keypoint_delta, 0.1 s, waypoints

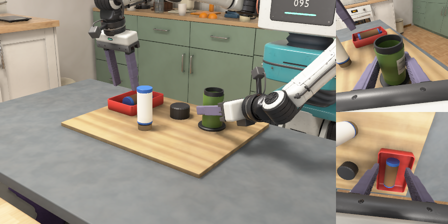R -125 325 1111, 14 97 18, -79 0 61, 66. L 125 366 1012, -51 31 81, 85 0 53, 57. Base. Camera 431, 0 35 94, 100 -1 0

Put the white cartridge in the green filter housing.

R538436444490504488490504488 L501500501489501494507501503 B501500500
